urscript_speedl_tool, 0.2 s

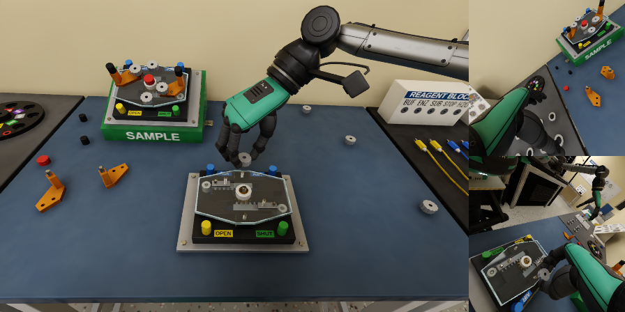R 34 284 301, -3 100 -1, -91 -3 -41, 19, tips 15 29 124, 24 62 125, 6 63 126, -10 43 56, -22 41 51. L -442 227 212, 0 100 0, 10 0 -100, 96, tips 15 12 123, 21 -106 124, 4 -106 125, -13 -107 122, -28 -104 102. Base. Head -16 32. Camera 380, 4 68 73, 100 -6 0

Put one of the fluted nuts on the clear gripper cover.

speedl(in_tool([0.004, 0.000, 0.046, -0.01, 0.00, -0.07]), a=5) # right
rq_move(244) # right
set_thumb([0.000, 0.000, 0.000]) # right
set_index([0.000, 0.000, 0.000]) # right
set_middle([0.000, 0.000, 0.000]) # right
set_ring([0.000, 0.000, 0.000]) # right
set_little([0.000, 0.000, 0.000]) # right
speedl(in_tool([0.000, 0.000, 0.000, 0.00, 0.00, 0.00]), a=5) # left
rq_move(0) # left
set_thumb([0.000, 0.000, 0.000]) # left
set_index([0.000, 0.000, 0.000]) # left
set_middle([0.000, 0.000, 0.000]) # left
set_ring([0.000, 0.000, 0.000]) # left
set_little([0.000, 0.000, 0.000]) # left
set_base([0.000, 0.000, 0.00])
set_head([0.00, 0.00])
